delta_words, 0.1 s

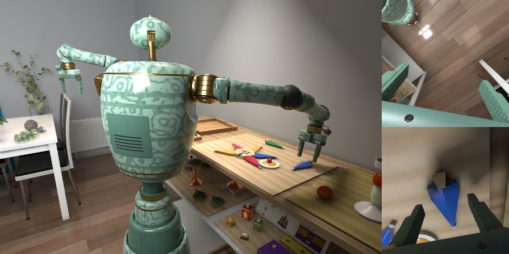R 554 453 1026, -18 98 -11, 51 0 -86, 68. L -670 173 1310, 0 100 0, -94 0 33, 110. Base. Camera 1372, 0 28 96, 100 0 0

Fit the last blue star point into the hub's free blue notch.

R down 17 L right 0 B500500500
